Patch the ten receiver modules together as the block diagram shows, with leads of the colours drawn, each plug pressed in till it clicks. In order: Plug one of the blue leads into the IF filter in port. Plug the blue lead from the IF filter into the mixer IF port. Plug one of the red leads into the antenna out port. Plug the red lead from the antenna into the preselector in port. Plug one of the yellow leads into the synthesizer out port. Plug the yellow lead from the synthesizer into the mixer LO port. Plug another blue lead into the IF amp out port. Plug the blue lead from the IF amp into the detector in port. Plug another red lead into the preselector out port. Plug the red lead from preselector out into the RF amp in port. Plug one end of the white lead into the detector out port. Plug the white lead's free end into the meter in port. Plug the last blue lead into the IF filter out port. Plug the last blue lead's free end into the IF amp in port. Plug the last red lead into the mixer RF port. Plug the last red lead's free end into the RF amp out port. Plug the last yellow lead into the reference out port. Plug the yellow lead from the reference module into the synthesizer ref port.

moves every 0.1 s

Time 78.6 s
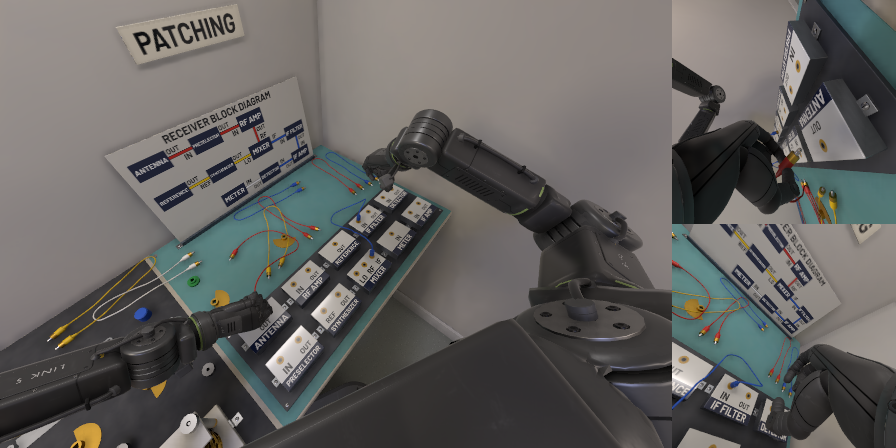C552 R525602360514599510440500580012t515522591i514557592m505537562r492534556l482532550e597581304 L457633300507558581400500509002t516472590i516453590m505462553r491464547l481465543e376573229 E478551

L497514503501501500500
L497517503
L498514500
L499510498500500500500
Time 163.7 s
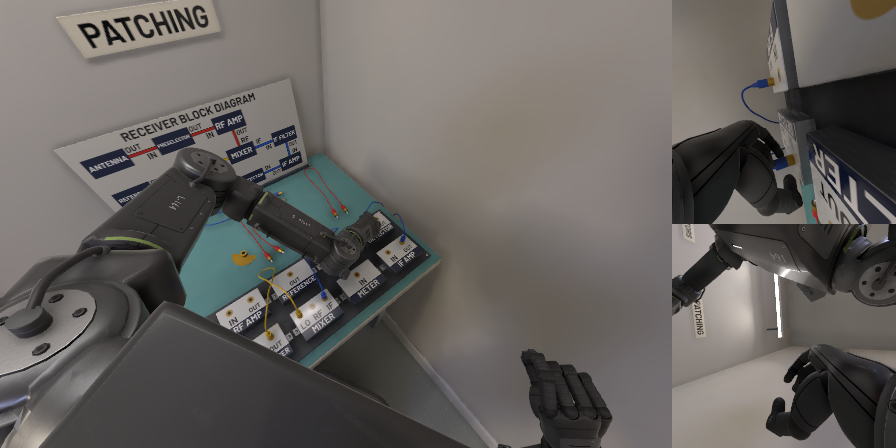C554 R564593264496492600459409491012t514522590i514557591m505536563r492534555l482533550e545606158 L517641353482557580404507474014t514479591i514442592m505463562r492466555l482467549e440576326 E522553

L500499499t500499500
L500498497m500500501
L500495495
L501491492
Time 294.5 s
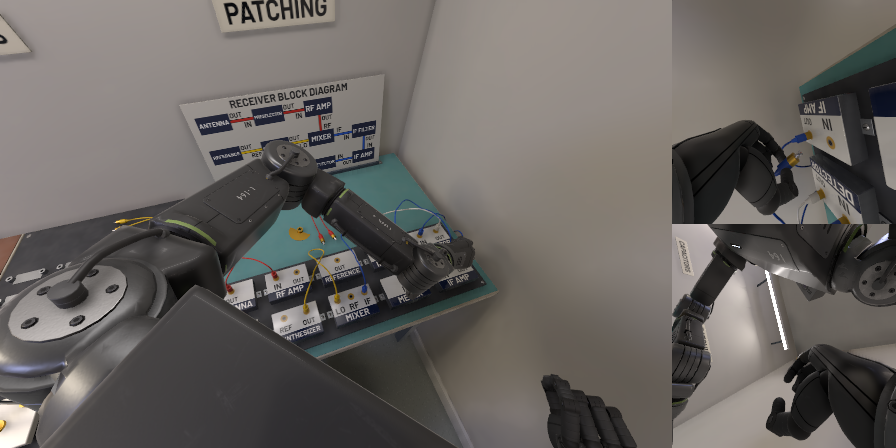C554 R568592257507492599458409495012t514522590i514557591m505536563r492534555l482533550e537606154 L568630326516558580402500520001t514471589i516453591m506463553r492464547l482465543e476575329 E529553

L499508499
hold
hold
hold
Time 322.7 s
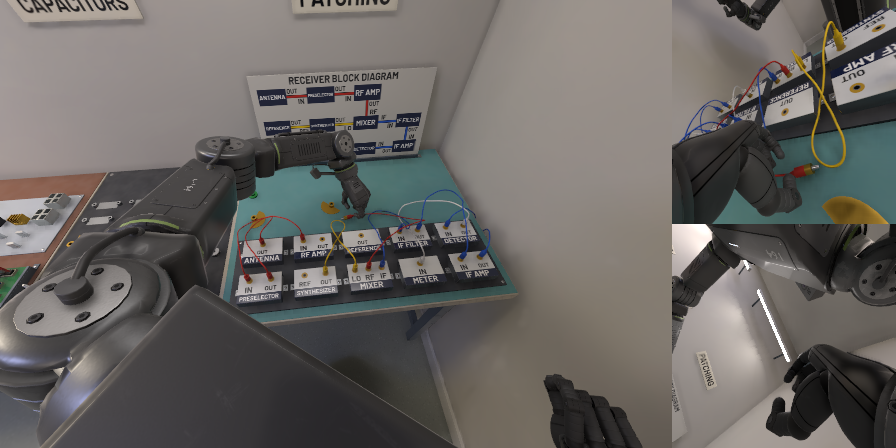C554 R568591257506492599458409495012t514522590i514557591m505536563r492534555l482533550e537605153 L511643365496600505435493575013t514478590i515444592m505463563r492467555l482467550e451574332 E529553

L498509499500504500500
L498513499500505500500
L498513499500505500500
L499512499
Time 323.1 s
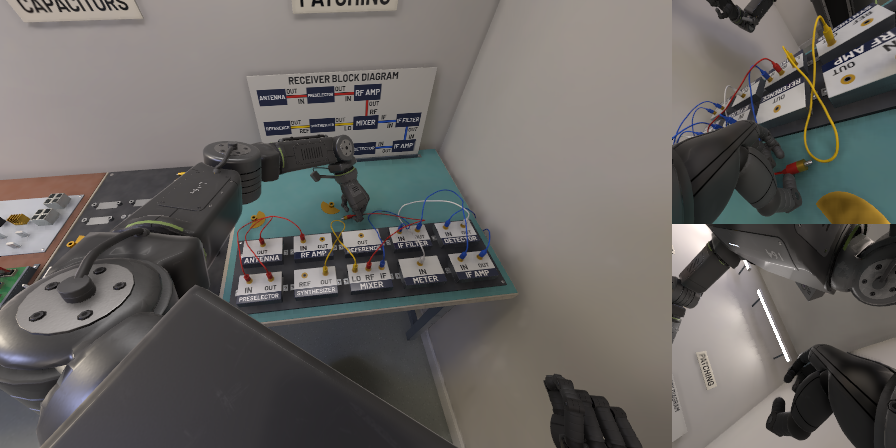C554 R568591257506492599458409495012t514522590i514557591m505536563r492534555l482533550e537605153 L511647364496600505439493579013t514478590i514443592m505463563r492467555l482467550e454576332 E529553

L499510499
L499508499
L499505499
hold
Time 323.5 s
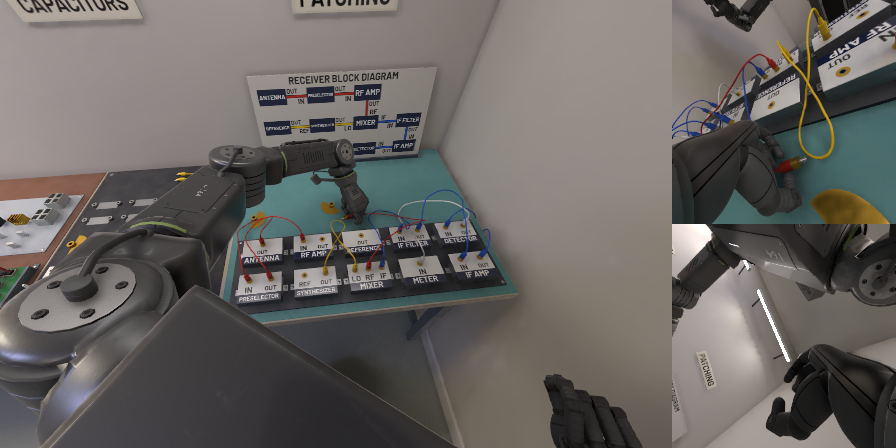C554 R568591257506492599458409495012t514522590i514557591m505536563r492534555l482533550e537605153 L511650365496600505439493579013t514478590i515443592m505463563r492467555l482467550e455578331 E529553

hold
L500500499
Lt500495500i500505500
hold
Li500505500
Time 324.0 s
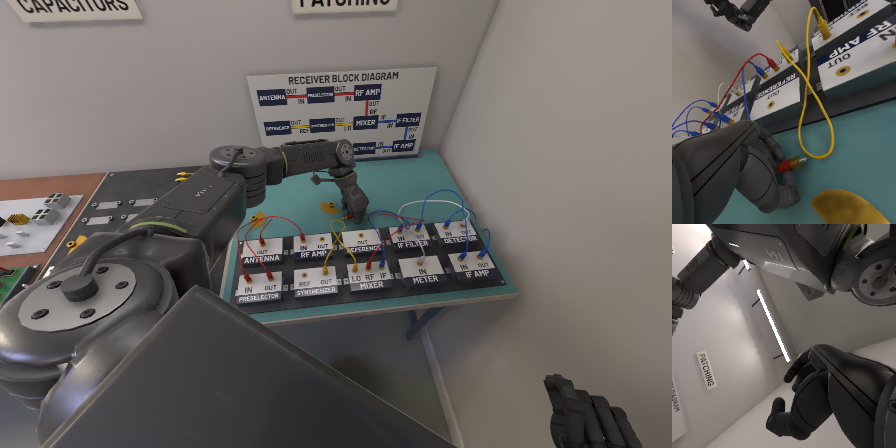C554 R568591257506492599458409495012t514522590i514557591m505536563r492534555l482533550e537605153 L511650365496600505439493579007t514474591i515447592m506463563r492467555l482467550e455578331 E529553

Li501505500
Li501505500
Lt501498500i501505500
Lt501498498i501504498
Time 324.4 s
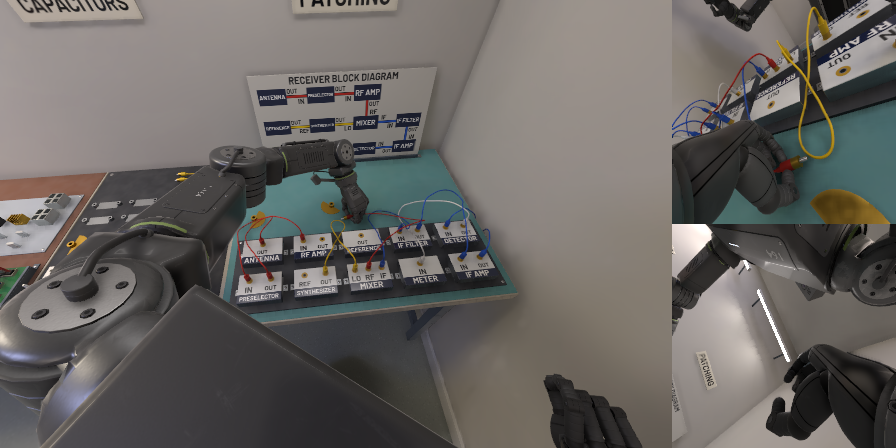C554 R568591257506492599458409495012t514522590i514557591m505536563r492534555l482533550e537605153 L511650365496600505439493579004t514473591i516452592m506463563r492467555l482467550e455578331 E529553

Lt502487493i502512492m500500498r500499498l500500498
Lt503478485i504519484m500500497r500500497
Lt503476484i504520483l501500498
Lt504476485i504522483m500500497r500500498l501500498
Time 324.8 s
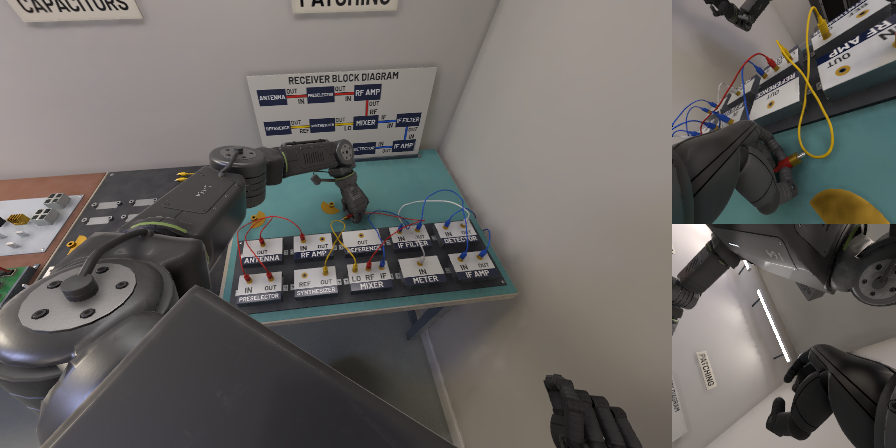C554 R568591257506492599458409495012t514522590i514557591m505536563r492534555l482533550e537605153 L511650365496600505439493579000t515470588i516453590m506463560r492466553l482467548e455578331 E529553

Lr500500498
Lm500500497r500500498l500500498
Li505522481r500500498l500500498
hold
Lt504477484m500500498r500500498l500499498
Lt504479486i505521483m500500498
L500496500t503481489i504519486m500500498r500499498
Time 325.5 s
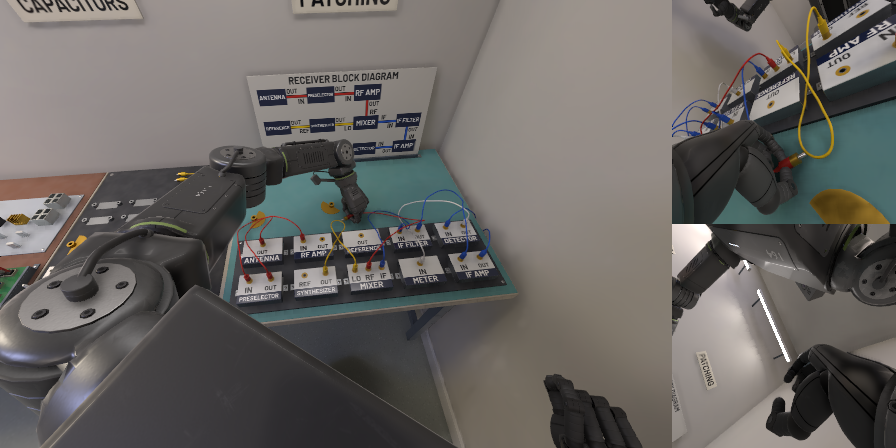C554 R568591257506492599458409495012t514522590i514557591m505536563r492534555l482533550e537605153 L511650365496600505439493579000t514470589i516453591m506463555r492467549l482467544e455578331 E529553

L500491500t503483491i504517488m500500498l500499499
L500483501501498499500t502485492i503516489m500499498
L500475500501495498500t502486492i503515490r500499499
L497465499501488497500
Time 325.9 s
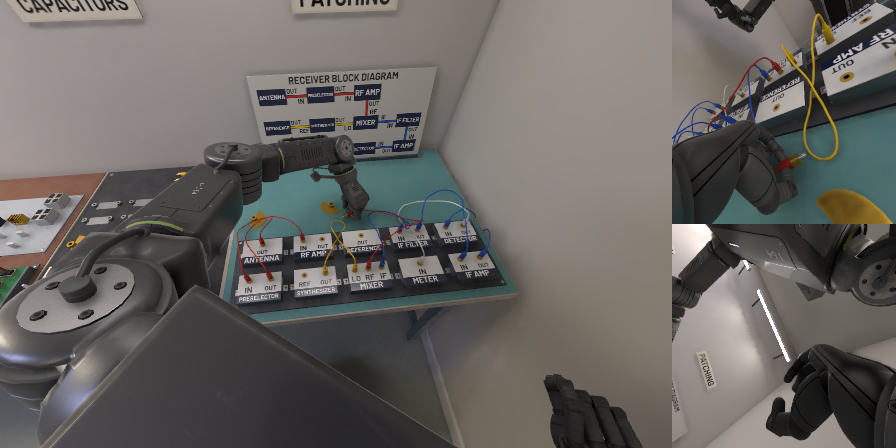C554 R568591257506492599458409495012t514522590i514557591m505536563r492534555l482533550e537605153 L511646365496600506438493578000t514471589i516453591m506462553r492466548l482465543e453576332 E529553

L493457498502482494500t502487493i503514491r499499499l500499500e454477501
L487452495507474490500r499499500
L483450491512468486500t502487494
L479454486516465484500t502488494i503513492r500499500
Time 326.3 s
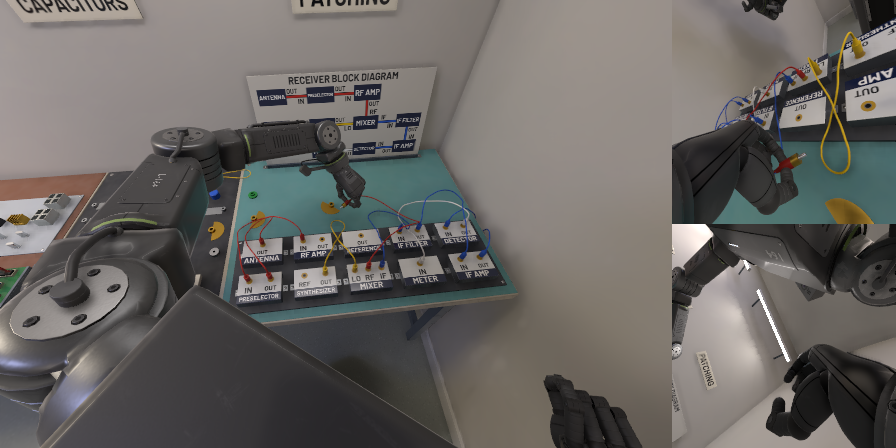C554 R568591257506492599458409495012t514522590i514557591m505536563r492534555l482533550e537605153 L508631364503599513419494559001t514471590i516453591m506462553r491464547l482465543e433568330 E529553

L478459481518463484500
L478468476517464488500
L479476472515466491500
L480485469515468495500
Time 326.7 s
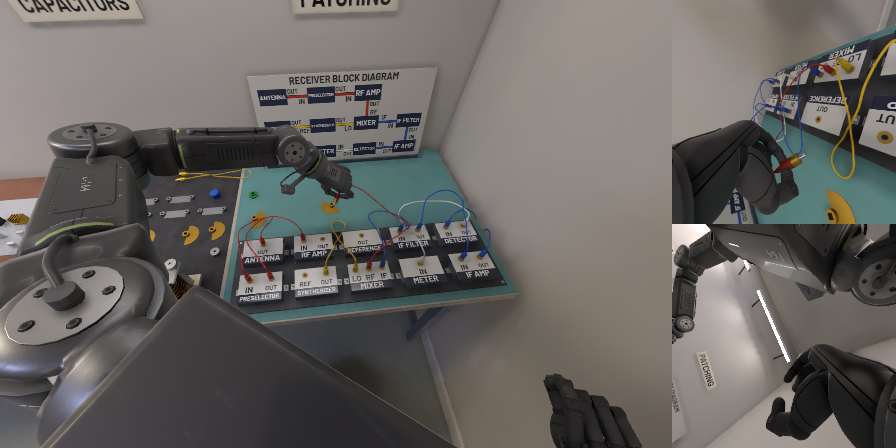C554 R568591257506492599458410495012t514522590i514557591m505536563r492534555l482533550e538606154 L501620359506593535402498521001t515471590i516453591m506462553r491464547l482464543e411561321 E529553

L480491468518469498500
L481499471525471500500
L483505475530474501500
L487514481532480502500
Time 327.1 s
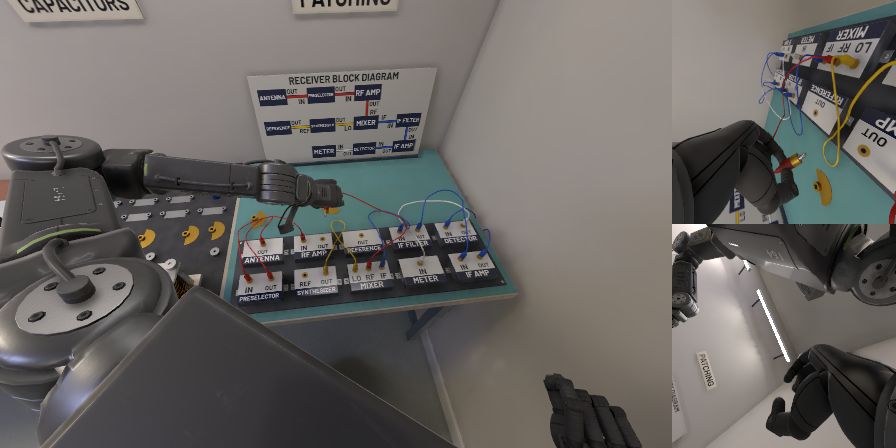C553 R568591257506492599458409495012t514522590i514557591m505536563r492534555l482533550e538606154 L493619350491582557401497487001t515471590i516453591m506462553r491464547l482464543e403562314 E529553

L490521485530485503500
L494526490525490504500
L496527493519493504500
L498522496512496503500
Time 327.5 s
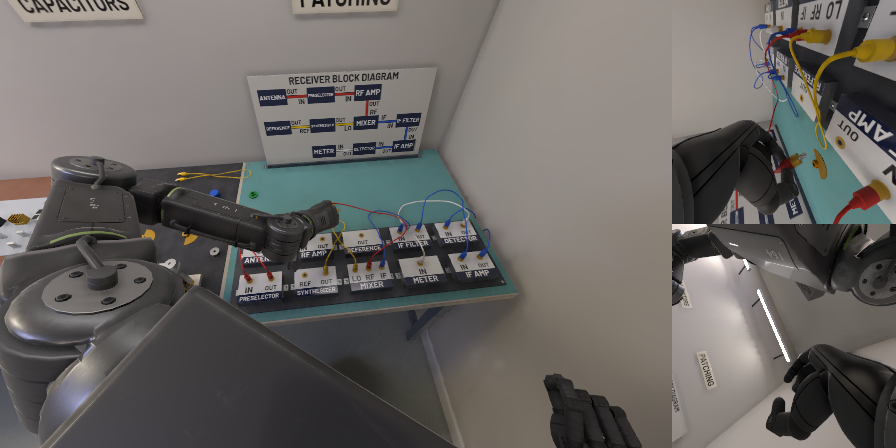C554 R568591257506492599458409495012t514522590i514557591m505536563r492534555l482533550e537606154 L490626347478562576404500473001t515471590i516453591m506462553r491464547l482464543e407572315 E529553

L499516497
L499509498
hold
hold
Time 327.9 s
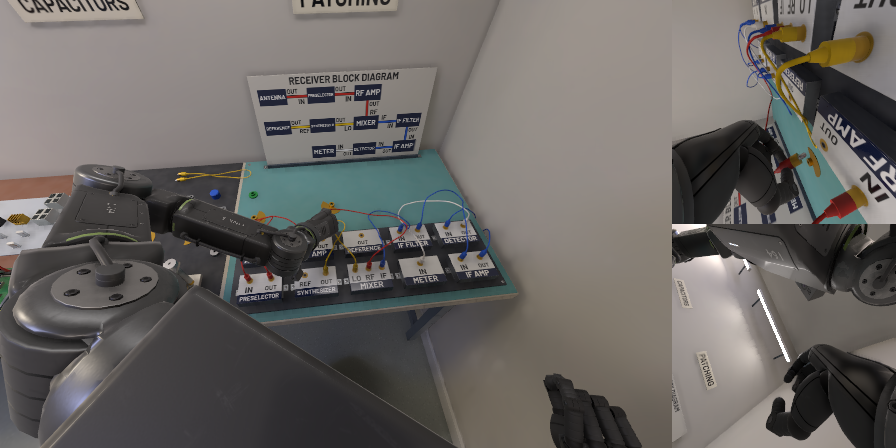C554 R568591257506492599458409495012t514522590i514557591m505536563r492534555l482533550e537606154 L489630346476557579404500471001t515471590i516453591m506462553r491464547l482464543e409575315 E529553

hold
hold
L502507503e504500503
L503514505
L503517504
